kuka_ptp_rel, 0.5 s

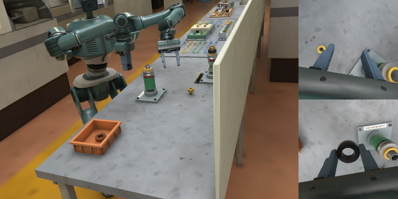R joints 101 17 -81 84 -80 103 -150, 468 -36 210, -1 0 -100, -63 78 1, 45. L joints 110 56 -107 114 -99 53 33, 526 178 171, 54 -30 -79, -50 -87 0, 57. Torso joints 367. Base. Camera 1579 -593 617, -78 46 -43, 55 83 -11

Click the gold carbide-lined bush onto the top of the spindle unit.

R: PTP_REL {A1 0.80, A2 -16.98, A3 0.00, A4 -12.18, A5 -0.51, A6 -1.07, A7 -3.94}
R: GRIP(35.7)
L: PTP_REL {A1 -8.35, A2 0.28, A3 -4.53, A4 -13.39, A5 2.66, A6 -11.50, A7 -14.67}
SET_torso({t1 -1.2})
